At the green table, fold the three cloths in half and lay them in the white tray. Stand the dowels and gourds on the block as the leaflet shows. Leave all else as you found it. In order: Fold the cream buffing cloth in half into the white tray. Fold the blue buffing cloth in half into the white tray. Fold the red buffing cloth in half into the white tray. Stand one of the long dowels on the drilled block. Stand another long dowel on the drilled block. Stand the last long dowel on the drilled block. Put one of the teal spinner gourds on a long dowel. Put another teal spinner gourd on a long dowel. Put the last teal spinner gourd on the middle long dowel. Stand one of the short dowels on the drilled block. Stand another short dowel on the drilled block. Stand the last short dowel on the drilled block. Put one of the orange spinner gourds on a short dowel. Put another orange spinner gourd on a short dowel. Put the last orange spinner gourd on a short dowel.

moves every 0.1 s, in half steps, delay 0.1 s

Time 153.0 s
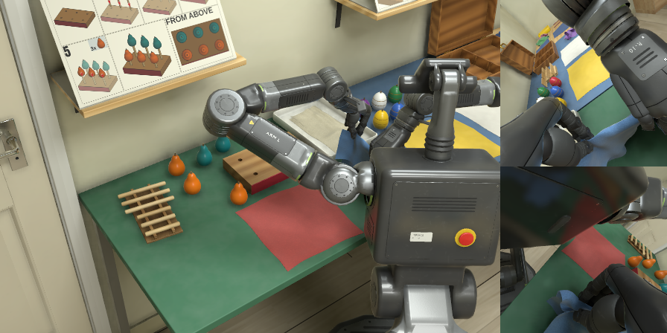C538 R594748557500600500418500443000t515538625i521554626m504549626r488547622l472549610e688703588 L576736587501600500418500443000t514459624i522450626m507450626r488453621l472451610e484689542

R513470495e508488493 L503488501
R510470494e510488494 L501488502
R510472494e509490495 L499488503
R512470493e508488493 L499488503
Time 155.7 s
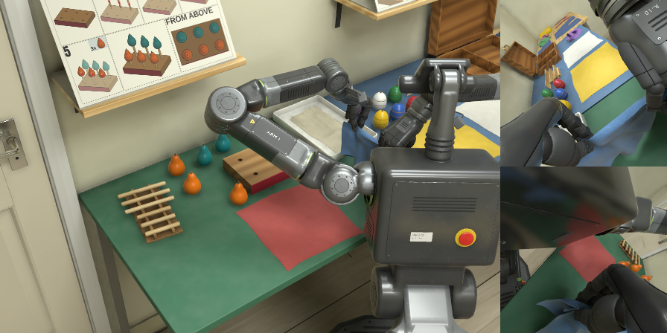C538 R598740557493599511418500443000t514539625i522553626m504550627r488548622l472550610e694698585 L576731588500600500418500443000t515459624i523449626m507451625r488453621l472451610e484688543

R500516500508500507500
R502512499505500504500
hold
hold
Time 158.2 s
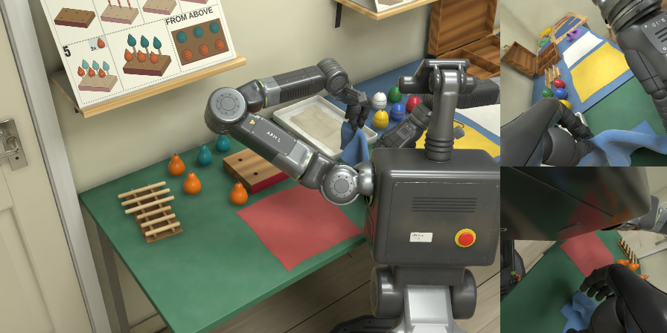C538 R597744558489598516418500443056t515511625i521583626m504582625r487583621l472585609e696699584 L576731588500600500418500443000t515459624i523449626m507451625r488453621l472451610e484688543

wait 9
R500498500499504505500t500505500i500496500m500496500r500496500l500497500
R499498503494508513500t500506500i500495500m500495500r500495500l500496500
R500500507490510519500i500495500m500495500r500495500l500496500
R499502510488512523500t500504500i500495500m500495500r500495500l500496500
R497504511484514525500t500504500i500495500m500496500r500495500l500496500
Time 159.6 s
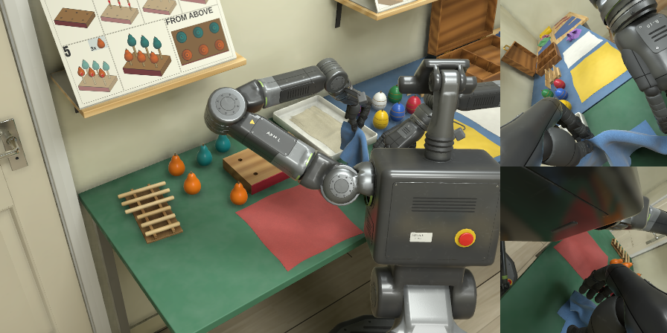C538 R596744559482597513416491447047t515516625i521578626m504578625r487579621l473581609e700703584 L576731588500600500418500443000t515459624i523449626m507451625r488453621l472451610e484688543

R495506512484516525500i500497500m500499500l500496500
R495506512486514524500t501516497i499491498m500496499
R494508513486514524500t500503500i500497500m500499500
R491510512484514525500t499498500i500501500e529544486
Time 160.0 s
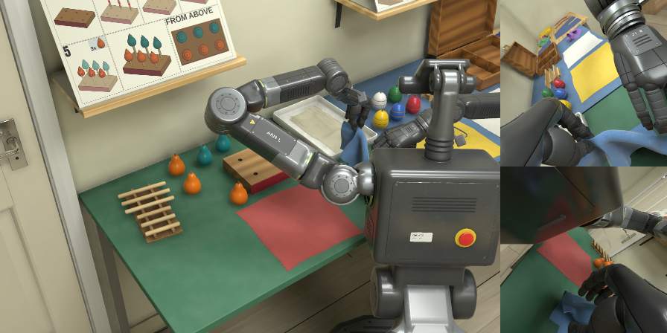C538 R595745561466594505414471458037t516522624i521573625m504574625r487574621l473577609e707713582 L576731589500600500418500443000t515459624i523449626m507451625r488453621l472451610e484688543

R489512513484516525500i500504501
R489514513488514523500
R489518509490510519500
R487520505493506511500
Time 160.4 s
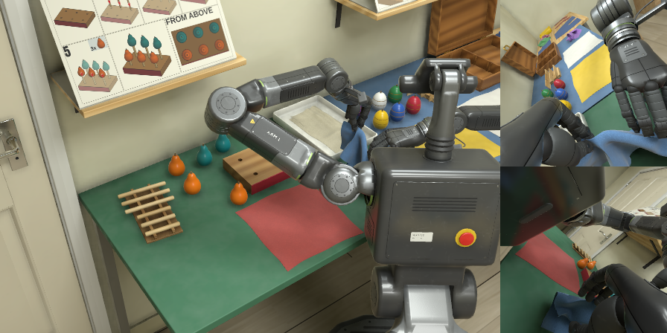C538 R592747564450587500417453471038t515521624i521573626m504573625r487574621l473576609e712721579 L576731588500600500418500443000t515459624i523449626m507451625r488453621l472451610e484688543

R485520502
R486520499
R486522496
R486522496
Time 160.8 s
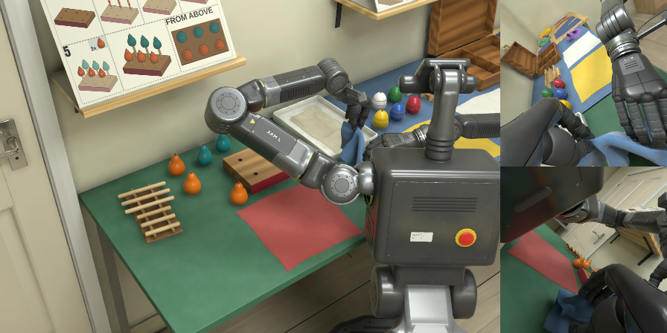C538 R589752565446584498419448475038t515520624i521573626m504573625r487574621l473576609e711726580 L576731588500600500418500443000t515459624i523449626m507451625r488453621l472451610e484688543

R486522496
R486522499e485506511
R486522496
R489516497
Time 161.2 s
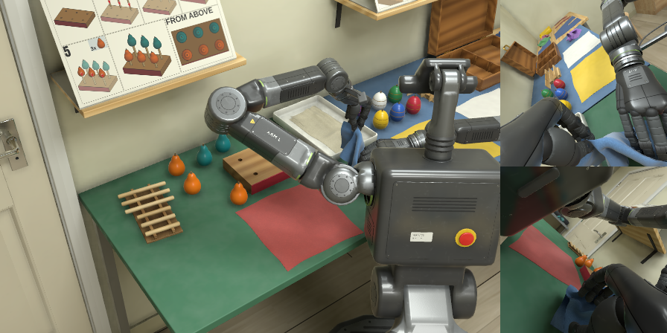C538 R585757565446584498419448475038t515520624i521573626m504573625r487574621l473576609e708728582 L576731588500600500418500443000t515459624i523449626m507451625r488453621l472451610e484688543

R494510497
hold
hold
hold
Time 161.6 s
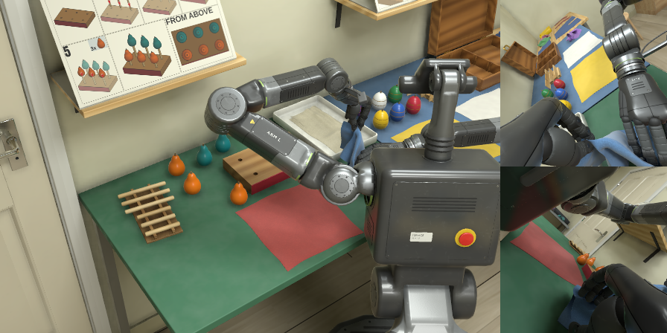C538 R584760565446584499419448474038t515520624i521573626m504573625r487574621l473576609e706729583 L576731588500600500418500443000t515459624i523449626m507451625r488453621l472451610e484688543

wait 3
R503494498
R509488499
R513480499
R515474498
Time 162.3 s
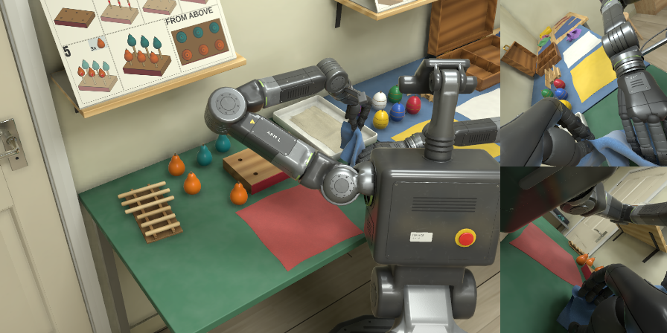C538 R585758565446584499419448475038t515520624i521573626m504573625r487574621l473576609e706729582 L576731589500600500418500443000t515459624i523449626m507451625r488453621l472451610e484688543

R518472499
R518474499502500499500
R516474495502498496500
R513474490505496493500
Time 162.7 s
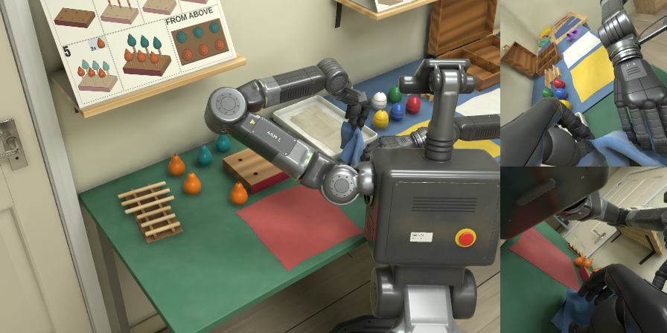C538 R588753565447585499418448474038t515520624i521573626m504573625r487574621l473576609e710726581 L576731588500600500418500443000t515459624i523449626m507451625r488453621l472451610e484688543

R510476485508492486500
R508478482510488481500
R508480482510486478500e475450512
R507482484511486475500
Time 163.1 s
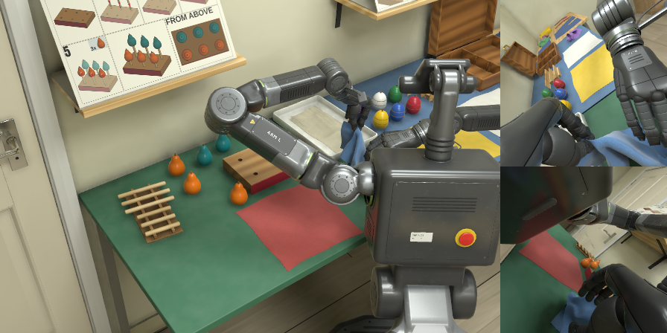C538 R590749562456590501415459466038t515520624i521573626m504573625r487574621l473576609e709719581 L576731588500600500418500443000t515459624i523449626m507451625r488453621l472451610e484688543

R507484484511486475500
R506484483512486477500
R504488484512486477500
R504490486512486477500
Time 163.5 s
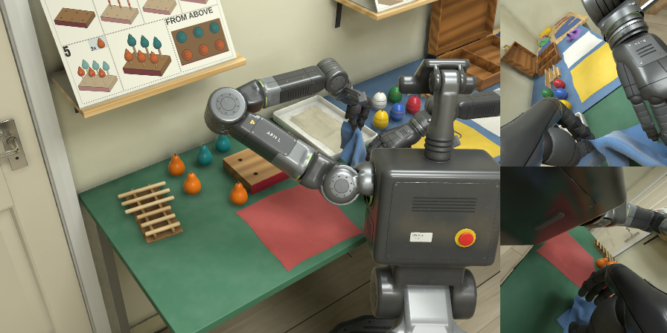C538 R592746560472596505414477455038t515520624i521573626m504573625r487574621l473576609e703709584 L576731589500600500418500443000t515459624i523449626m507451625r488453621l472451610e484688543

R503492485512486477500
R501494486512488477500
R501494490510490481500
R502496492506492487500
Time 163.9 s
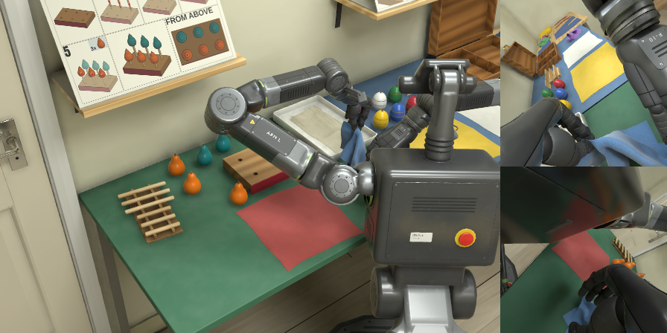C538 R593745557487599512416496446038t515520624i521573626m504573625r487574621l473576609e694701586 L576731588500600500418500443000t515459624i523449626m507451625r488453621l472451610e484688543

R501498495503496494500
hold
R502498499
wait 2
R496500498500504500500t500495500i500505500m500506500r500505500l500505500
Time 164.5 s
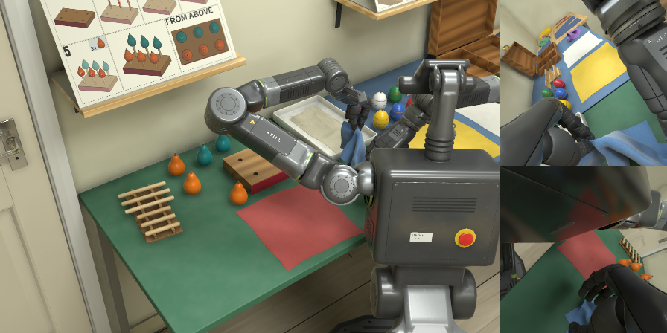C538 R593745557491599513417500444038t515520624i521573626m504573625r487574621l473576609e690698586 L576731588500600500418500443000t515459624i523449626m507451625r488453621l472451610e484688543

R489500497500506500500t500492500i500508500m500508500r500508500l500507500
R482502497500510500500e486480499
R477502497500514500500l500504500
R475502496500516500500
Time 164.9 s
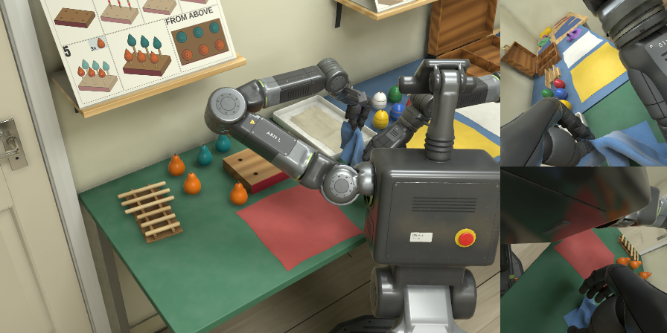C538 R591745557492599513415500447051t515514624i521580626m504580625r487581621l473582609e688696586 L576731589500600500418500443000t515459624i523449626m507451625r488453621l472451610e484688543

R475504496498516501500
R473504497501516502500
R475504496501516502500
R475502496500516500500
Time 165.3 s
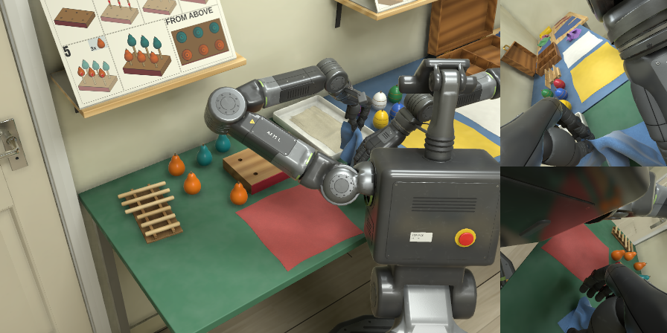C538 R585746556494599514410500457054t515512624i521581626m504581625r487582621l473584609e683691586 L576731589500600500418500443000t515459624i523449626m507451625r488453621l472451610e484688543

R475502496500516500500
R475502496500516500500e470470492
R477504497501516502500
R480502498501514502500
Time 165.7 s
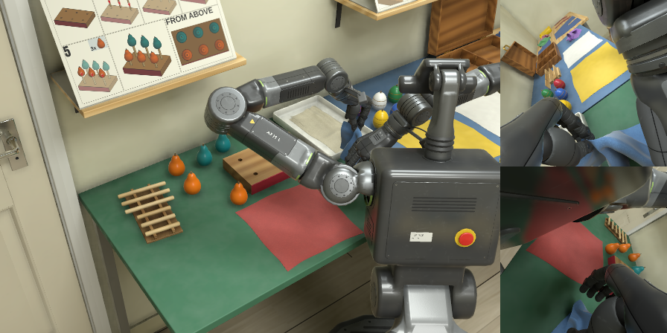C538 R580747556496599514405500468054t515512624i521581626m504581625r487582621l473584609e676686585 L576731589500600500418500443000t515459624i523449626m507451625r488453621l472451610e484688543

R487500498500510500500
R495498499
R499498498
hold
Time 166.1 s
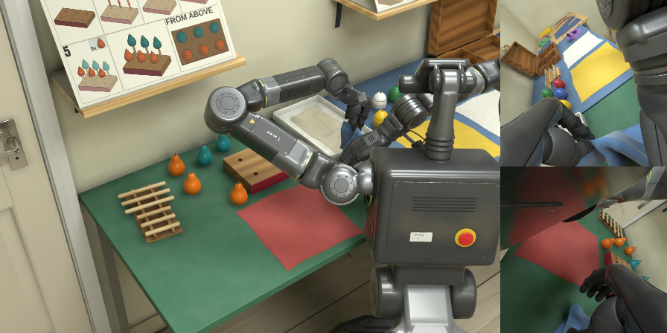C538 R576748556497599514403500475054t515512624i521581626m504581625r487582621l473584609e673683584 L576731588500600500418500443000t515459624i523449626m507451625r488453621l472451610e485687543

hold
R499502498
R497506499
R494510501
R492512502
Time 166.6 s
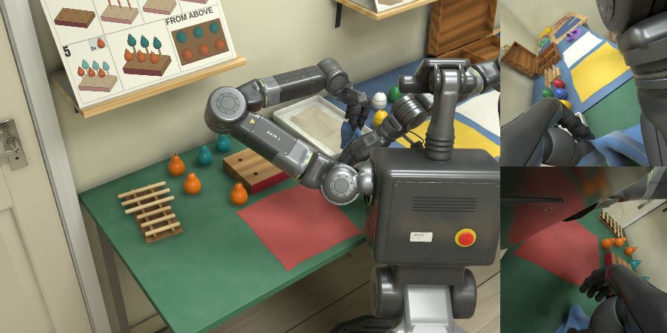C538 R576749556496599514403500475054t515512624i521581626m504581625r487582621l473584609e672683584 L576731588500600500418500443000t515459624i523449626m507451625r488453621l472451610e485687543

R492514502
R494516501501500502500
R497516502
R498516501
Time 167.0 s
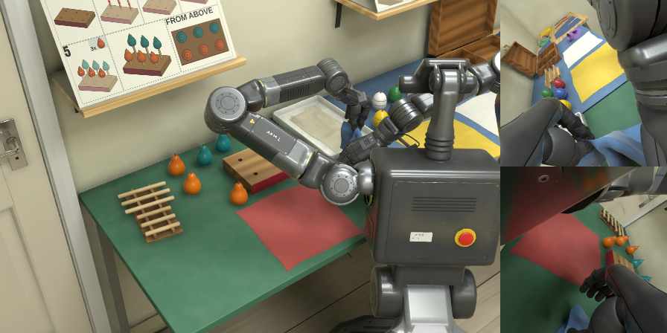C538 R574752557496599514403500475054t515512624i521581626m504581625r487582621l473584609e670685585 L576731588500600500418500443000t515459624i523449626m507451625r488453621l472451610e485688543

R498516501
R498518501
R498516501e492504502
R499516503e494502501
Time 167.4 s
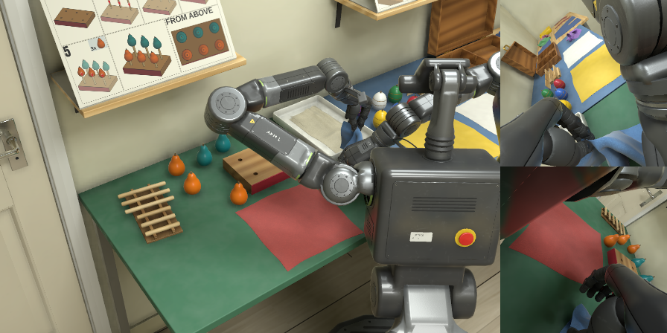C538 R573756558496599514403500474054t515512624i521581626m504581625r487582621l473584609e668687586 L576731588500600500418500443000t515459624i523449626m507451625r488453621l472451610e485687543

R499516503
R500518500
R500518500
R502518499
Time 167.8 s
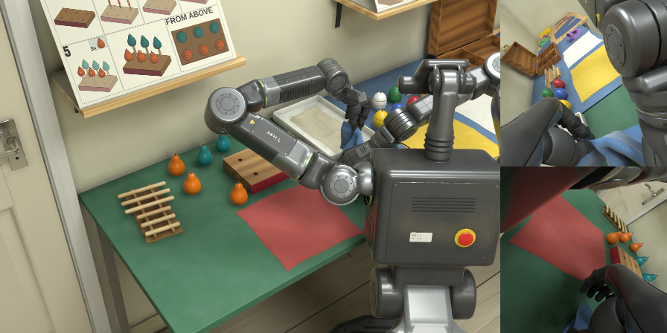C538 R573760558496599514403500475054t515512624i521581626m504581625r487582621l473584609e667688586 L576731589500600500418500443000t515459624i523449626m507451625r488453621l472451610e485688543

R502512499
R501508497
hold
R502500499
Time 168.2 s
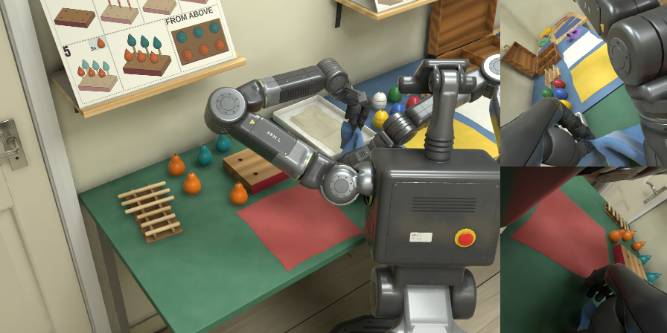C538 R572763558496599514403500475054t515512624i521581626m504581625r487582621l473584609e666690587 L576731588500600500418500443000t515459624i523449626m507451625r488453621l472451610e485688543

hold
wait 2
R500498500
R499496503
R498496508
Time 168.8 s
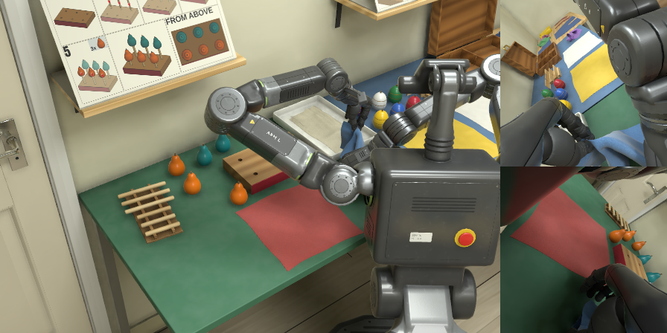C538 R572763559496599514403500475054t515512624i521581626m504581625r487582621l473584609e666690587 L576731588500600500418500443000t515459624i523449626m507451625r488453621l472451610e485688543

R497496511
R497496511
R499494510
R499494510
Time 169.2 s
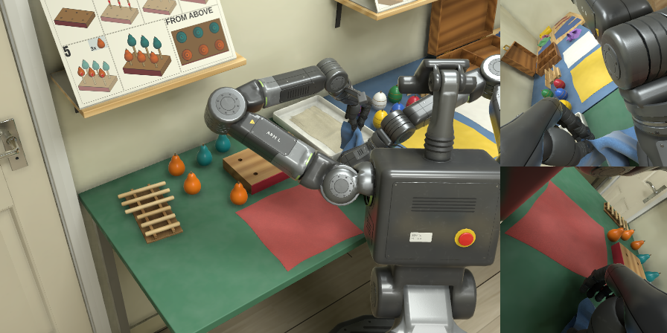C538 R572763561496599514403500475054t515512624i521581626m504581625r487582621l473584609e666690588 L576731589500600500418500443000t515459624i523449626m507451625r488453621l472451610e485688543

R499496510
R498496508
R499496505
hold
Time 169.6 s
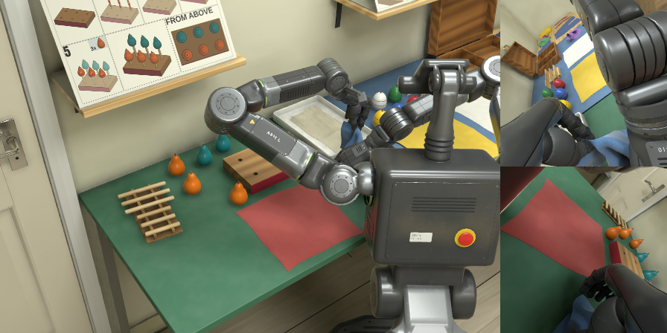C538 R571762563496599515403500475054t515512624i521581626m504581625r487582621l473584609e667691588 L576731588500600500418500443000t515459624i523449626m507451625r488453621l472451610e485688543

R502498499
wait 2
R501500502
R501502506500502500500
R501502509
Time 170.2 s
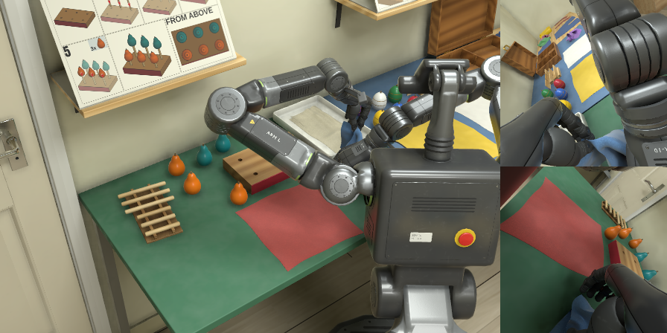C538 R571762564496599515403500475054t515512624i521581626m504581625r487582621l473584609e667691588 L576731588500600500418500443000t515459624i523449626m507451625r488453621l472451610e485688543

R500502507
R499500503501500497500
hold
hold
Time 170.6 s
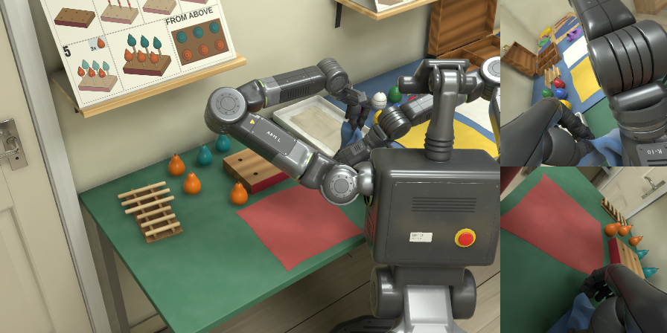C538 R570763566497599514403501475054t515512624i521581626m504581625r487582621l473584609e666692588 L576731589500600500418500443000t515459624i523449626m507451625r488453621l472451610e485688543

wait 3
Rt500506500i500495500m500495500r500495500l500496500
hold
Rt500506500i500495500m500495500r500495500l500496500
Rt500504500i500494500m500495500r500495500l500496500
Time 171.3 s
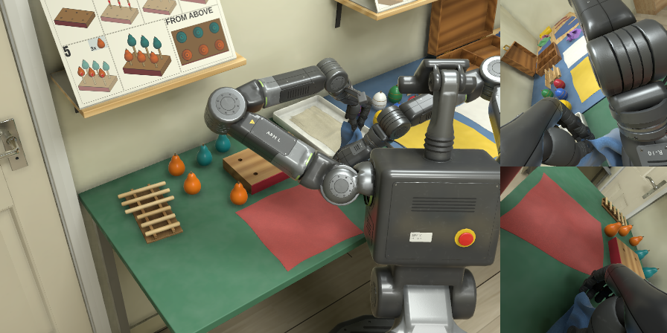C538 R570763566497599515403501475047t515516624i521578626m504578625r487578621l473581609e666692588 L576731588500600500418500443000t515459624i523449626m507451625r488453621l472451610e485688543

Rt500504500i500494500m500495500r500495500l500496500
Ri500494500m500495500r500495500l500496500
Rt500504500i500494500m500495500r500495500l500496500
Rt500504500i500494500m500495500r500495500l500496500
